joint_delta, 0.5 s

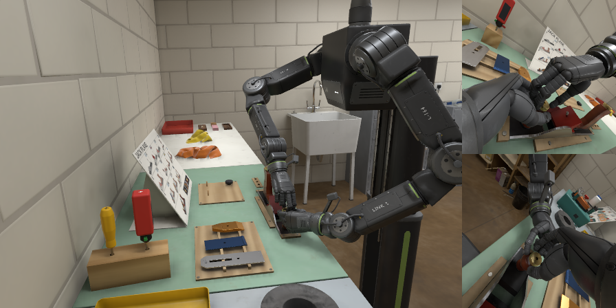R joints 71 4 -125 96 58 -22 7, 282 122 925, 0 -1 -100, -22 97 -1, 30, tips 12 17 104, 20 61 105, 5 60 105, -8 34 55, -18 33 49. L joints -34 25 -13 93 -31 34 120, 281 129 917, 20 -96 -20, -98 -21 1, 19, tips 12 -17 104, 13 -61 105, 5 -37 63, -8 -34 55, -18 -33 50. Torso joints 924. Base. Camera 420 1017 1357, 4 -96 -27, -100 -3 -3

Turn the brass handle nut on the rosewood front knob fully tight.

R560444435459815567187502t500500500i500499500m500504501r500500500l501500500 L448406553525518462439499t500500500i500500500m499500499r500500500l500500499 B500500500
